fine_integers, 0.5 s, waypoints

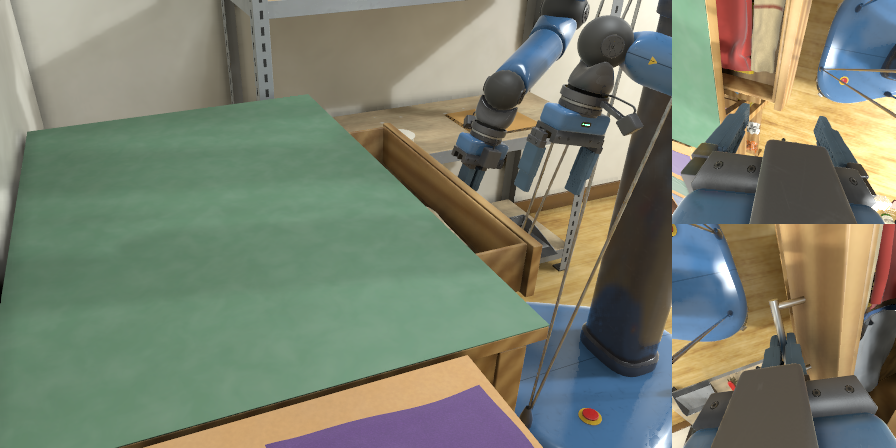R 275 -131 714, 31 0 -95, 95 -1 31, 10. L 288 130 862, 25 -1 -97, -97 1 -25, 94. Base. Camera 917 841 1312, -30 -81 -50, -93 36 -2
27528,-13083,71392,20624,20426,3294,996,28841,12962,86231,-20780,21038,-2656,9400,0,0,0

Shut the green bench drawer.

37477,-13215,71437,17968,17611,7010,43,28946,12940,86192,-20787,21045,-2637,9400,-3,-9,-1
